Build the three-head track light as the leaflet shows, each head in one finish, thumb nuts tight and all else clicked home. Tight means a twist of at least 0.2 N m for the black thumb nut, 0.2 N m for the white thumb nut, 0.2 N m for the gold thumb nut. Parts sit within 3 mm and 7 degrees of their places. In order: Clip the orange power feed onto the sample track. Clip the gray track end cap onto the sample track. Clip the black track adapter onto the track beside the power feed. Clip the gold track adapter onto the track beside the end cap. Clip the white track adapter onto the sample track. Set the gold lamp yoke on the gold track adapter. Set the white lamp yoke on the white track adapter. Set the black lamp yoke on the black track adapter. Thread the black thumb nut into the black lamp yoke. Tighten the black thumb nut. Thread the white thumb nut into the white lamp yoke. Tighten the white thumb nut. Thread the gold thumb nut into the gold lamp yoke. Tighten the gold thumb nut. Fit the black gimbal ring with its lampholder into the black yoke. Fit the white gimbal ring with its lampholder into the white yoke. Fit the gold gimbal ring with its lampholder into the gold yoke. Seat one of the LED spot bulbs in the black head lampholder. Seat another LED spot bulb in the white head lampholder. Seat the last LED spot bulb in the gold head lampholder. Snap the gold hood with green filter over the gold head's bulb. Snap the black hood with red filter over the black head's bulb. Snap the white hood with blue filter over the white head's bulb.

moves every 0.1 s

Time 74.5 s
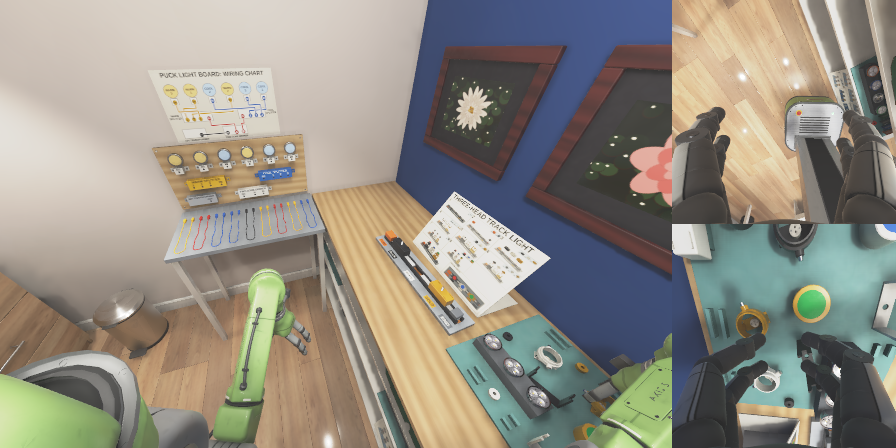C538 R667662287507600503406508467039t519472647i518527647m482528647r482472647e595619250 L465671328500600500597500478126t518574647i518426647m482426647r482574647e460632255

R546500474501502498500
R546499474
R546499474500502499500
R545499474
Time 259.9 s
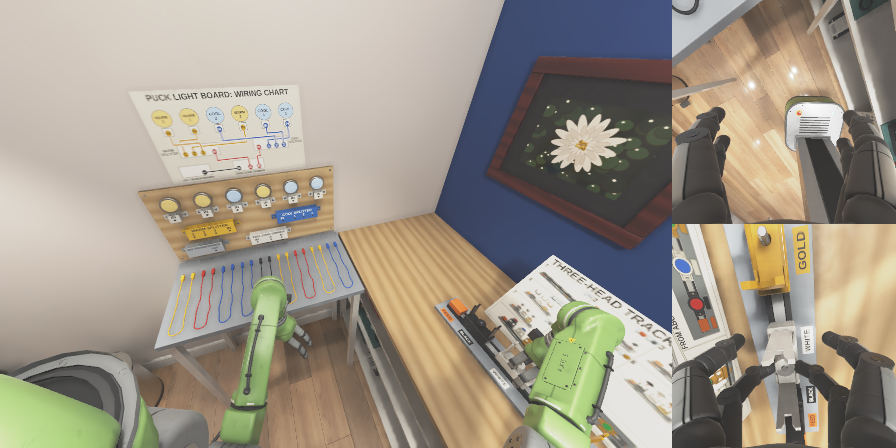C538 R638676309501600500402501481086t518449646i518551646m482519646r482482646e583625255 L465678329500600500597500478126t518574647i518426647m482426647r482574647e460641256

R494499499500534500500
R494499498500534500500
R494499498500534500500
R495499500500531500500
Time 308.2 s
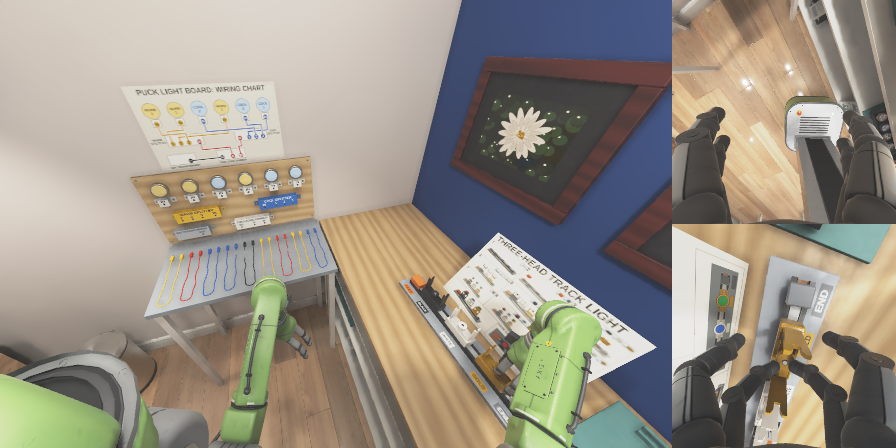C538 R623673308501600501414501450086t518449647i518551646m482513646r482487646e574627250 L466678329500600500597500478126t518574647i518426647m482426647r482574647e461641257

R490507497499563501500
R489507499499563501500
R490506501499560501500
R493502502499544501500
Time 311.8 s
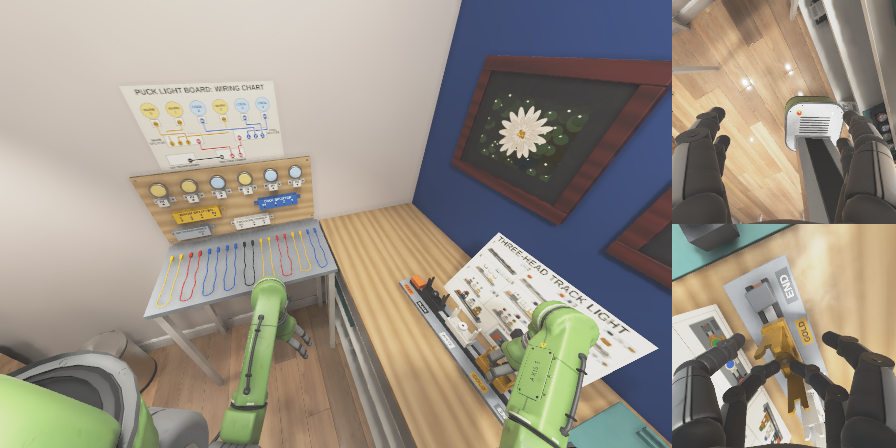C538 R621672306500600500400500491086t518449647i518551646m482514646r482488646e573629249 L466678329500600500597500478126t518574647i518426647m482426647r482574647e460641256

R508499503500439500500m500499500
R507499505500439500500m500499500
R506499506501439500500m500499500
R504502505501449500500
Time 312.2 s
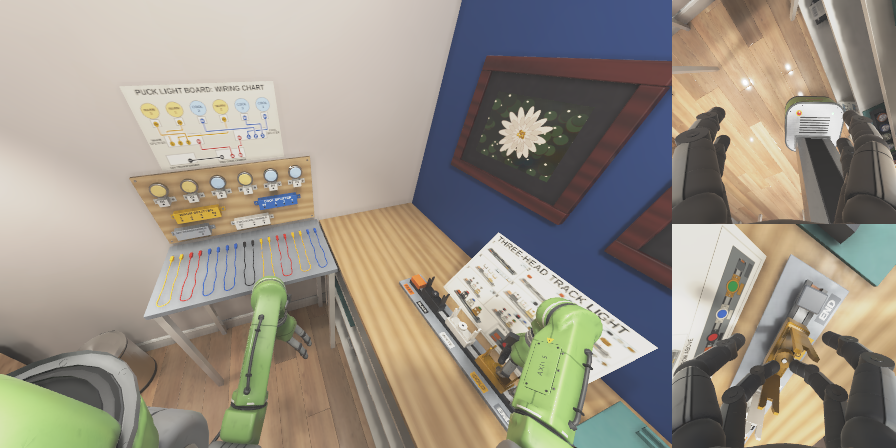C538 R624672308500600500444500417086t518449647i518551646m482514646r482487646e575624251 L466678329500600500597500478126t518574647i518426647m482426647r482574647e460641256

R502507503501467499500
R499508499500497499500
R497507494500531500500e496505496
R495507492500554500500m500499501r500500501
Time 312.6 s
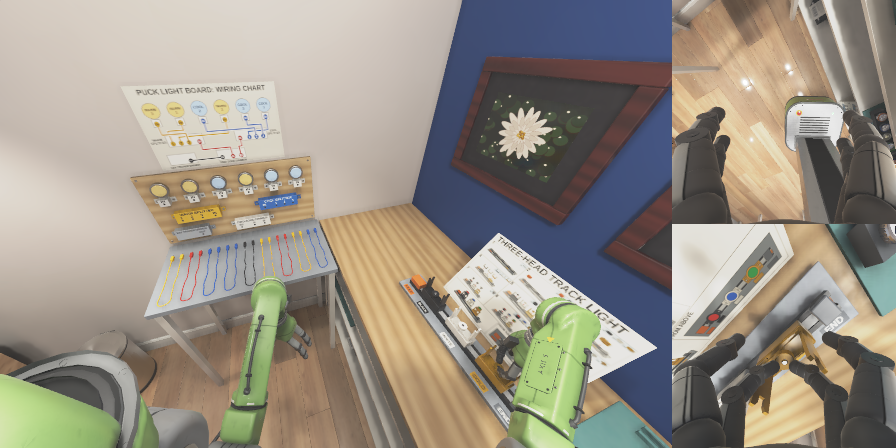C538 R625673309500600501452501412086t518449647i518551646m482513646r482487646e576624252 L466678329500600500597500478126t518574647i518426647m482426647r482574647e461641256

R493507492499562500500m500499502r500501502
R491507494499563500500m500498502
R490507495499563501500r500500502
R490508497499562501500m500497502
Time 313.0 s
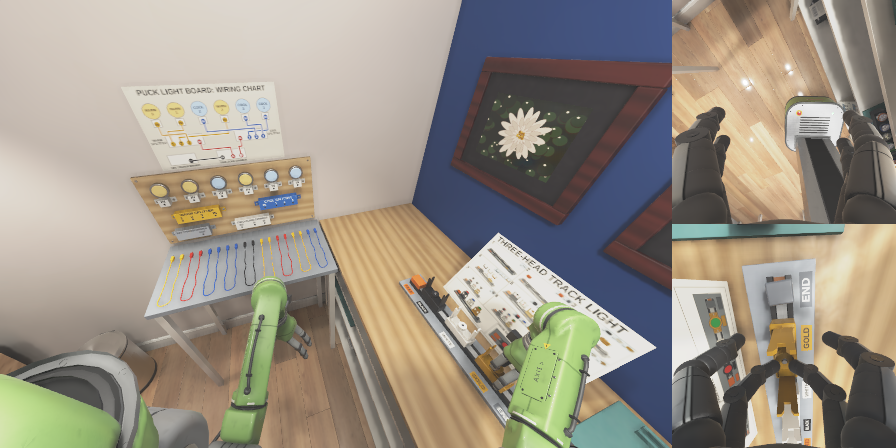C538 R622673307501600501402501481086t518449647i518551646m482513647r482487647e574629250 L466678329500600500597500478126t518574647i518426647m482426647r482574647e461641257

R490508500499563501500
R491505501499553501500m500501498r500500498
R495501501498535501500m500504498r500500497
R500498500498504501500m500508498
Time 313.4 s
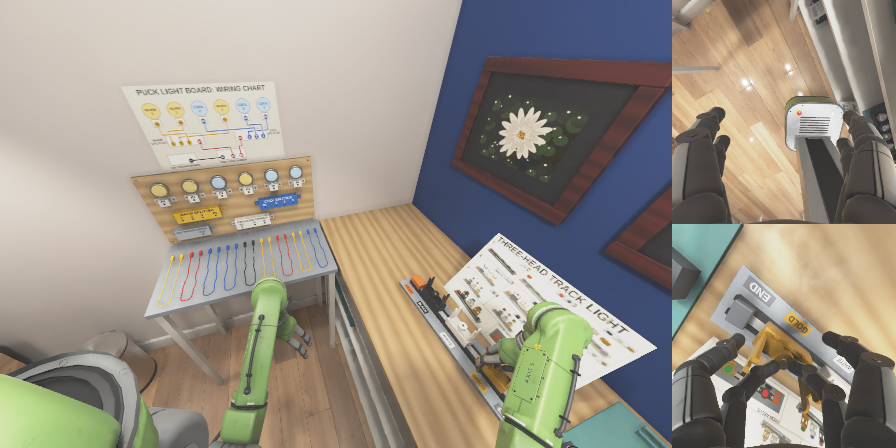C538 R618673307501600500413500550086t518449647i518551646m482512646r482487646e572632249 L466678329500600500597500478126t518574647i518426647m482426647r482574647e460641256

R504496498499470500500r500500499
R506497496500448500500m500500501r500500501
R507499496500440500500m500496501
R508499499500439500500
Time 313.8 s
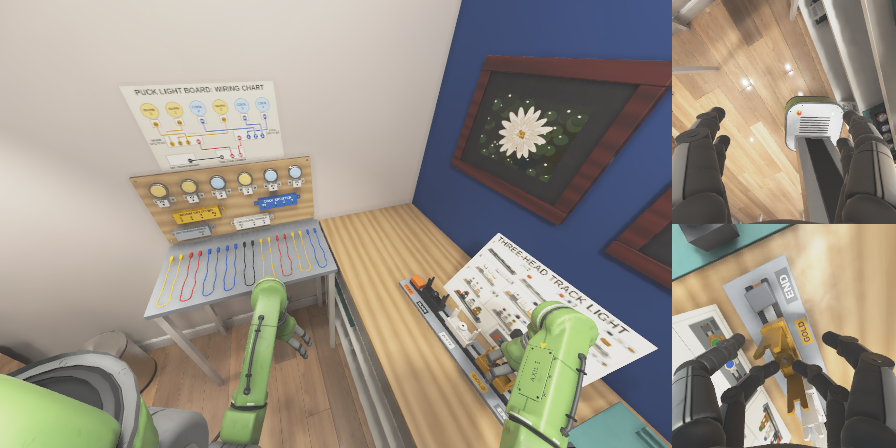C538 R621672306500600500400500491086t518449647i518551646m482516646r482487646e573628249 L466678329500600500597500478126t518574647i518426647m482426647r482574647e460641256

R508500503500439500500r500500501
R508500505500439500500
R507499506500439500500
R504501505501449500500
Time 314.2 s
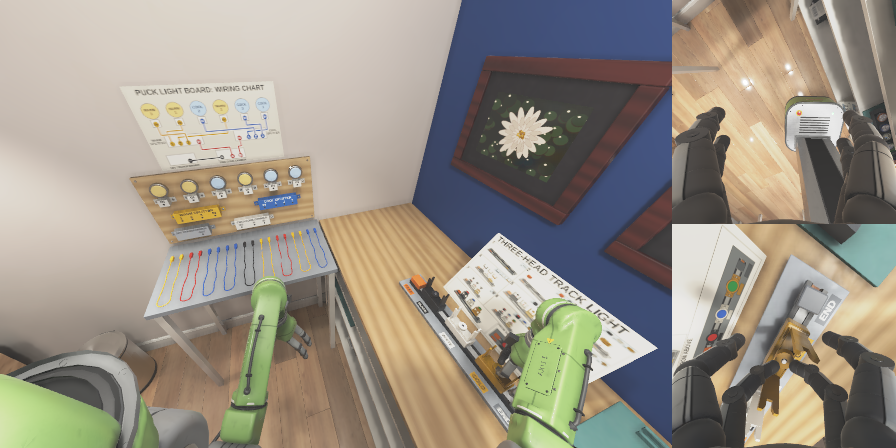C538 R624672308500600499445499417086t518449647i518551646m482513646r482487647e575624251 L465678329500600500597500478126t518574647i518426647m482426647r482574647e460641256

R501506503501468500500
R499508499501498499500
R496507494500531500500
R494507492499553500500m500498501e495509494
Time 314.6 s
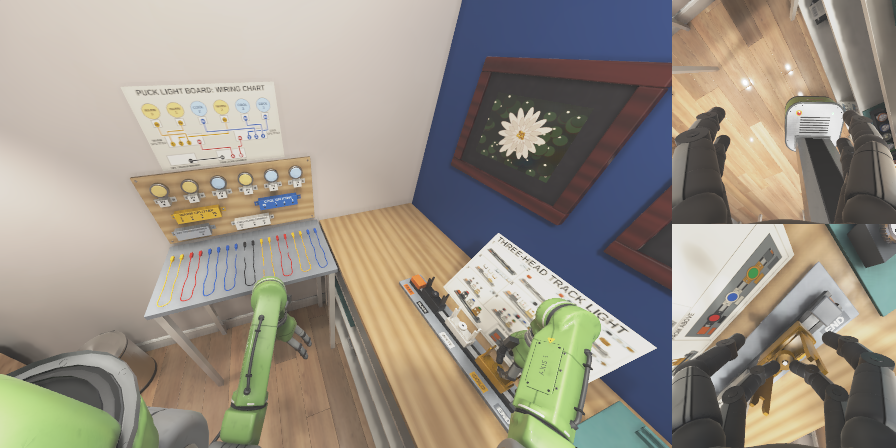C538 R625673309500600501452501412086t518449647i518551646m482513646r482487646e576624251 L466678329500600500597500478126t518574647i518426647m482426647r482574647e461641256

R493507492499561500500m500499502r500500501
R491507493499563500500r500499502
R490507495499563501500m500499502
R490507497499563501500m500501503r500499502
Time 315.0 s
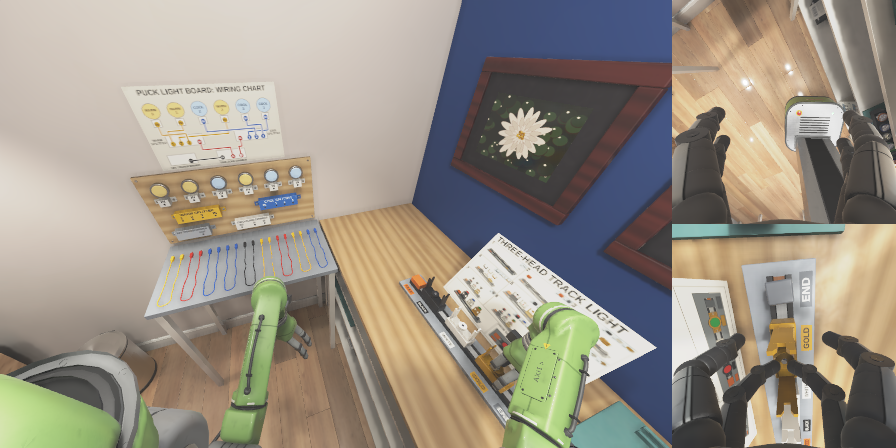C538 R622673307501600501402501481086t518449647i518551646m482510646r482488647e573628249 L466678329500600500597500478126t518574647i518426647m482426647r482574647e461641256

R490507499499563501500
R491505500499553501500
R494500500498535501500
R497498499498518501500
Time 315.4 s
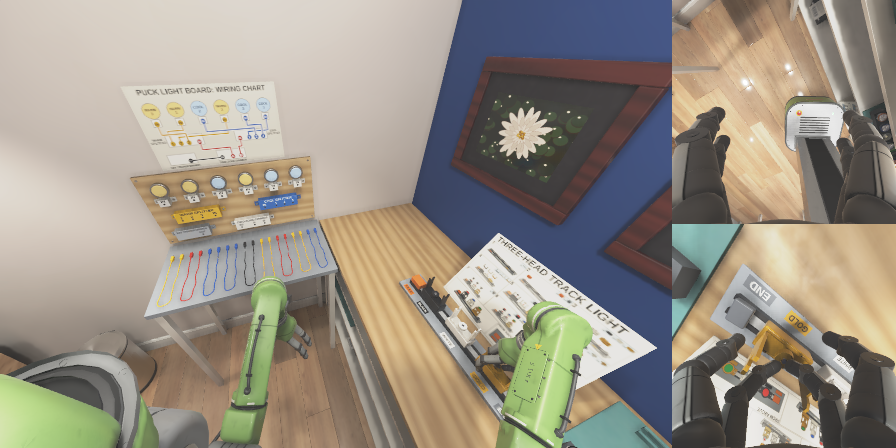C538 R618673307501600500413500550086t518449647i518551646m482508647r482488647e572631249 L466678329500600500597500478126t518574647i518426647m482426647r482574647e461641256

R499498499m500506499r500498499
Rm500508499
Rm500508499r500500499
Rm500502499
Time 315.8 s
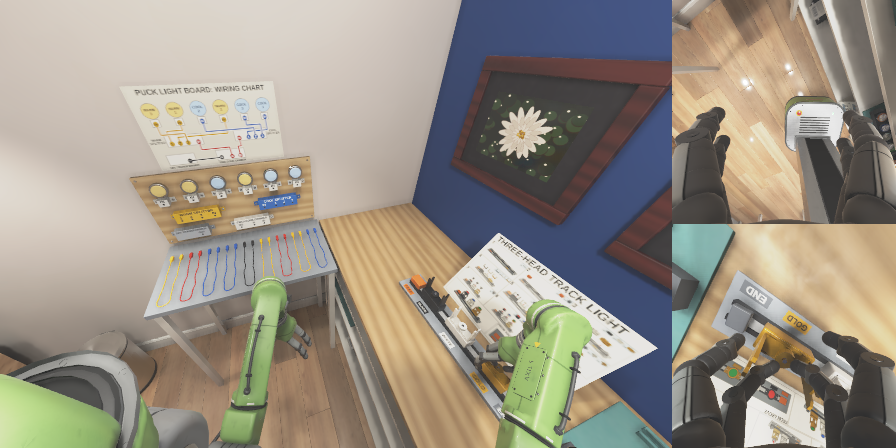C538 R618672307500600499416500555086t518449647i518551646m482516647r482487647e572631249 L466678329500600500597500478126t518574647i518426647m482426647r482574647e460641256

Rm500498500
Rm500508500r500489500
hold
hold
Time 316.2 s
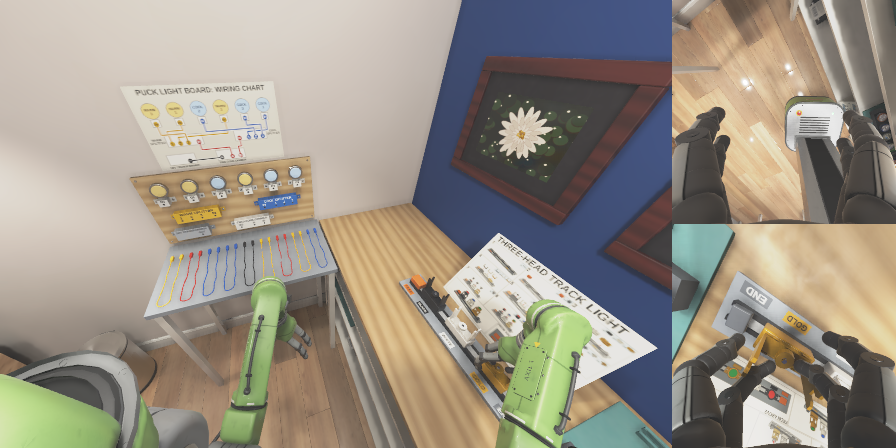C538 R618672307500600499416500555086t518449647i518551646m482521647r482479647e572631249 L466678329500600500597500478126t518574647i518426647m482426647r482574647e460641256

Rm500503500
R499499499
hold
hold
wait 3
